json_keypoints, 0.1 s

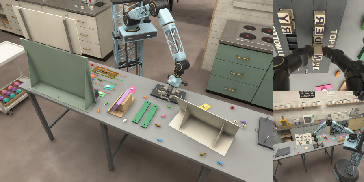R 793 96 64, -11 -21 -97, 72 -70 7, 12, tips 0 -20 175, 30 95 176, 0 15 177, -30 95 177. Base. Camera 1905 -542 1192, -71 23 -66, 31 95 -1
{"arm": {"points": [806.6, 120.9, 180.8, 781.6, 107.0, 63.1, 804.7, 84.6, 65.3], "thumb": [0.0, -20.2, 175.0], "index": [30.3, 94.7, 176.0], "middle": [0.0, 15.4, 177.3], "ring": [-30.3, 94.6, 176.5]}, "base": [0.0, 0.0, 0.000]}

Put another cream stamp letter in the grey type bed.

{"arm": {"points": [807.7, 120.9, 169.6, 787.1, 102.8, 52.3, 801.5, 88.9, 53.7], "thumb": [0.0, -14.4, 173.3], "index": [30.3, 95.2, 176.0], "middle": [0.0, 4.9, 173.4], "ring": [-30.3, 94.5, 176.6]}}
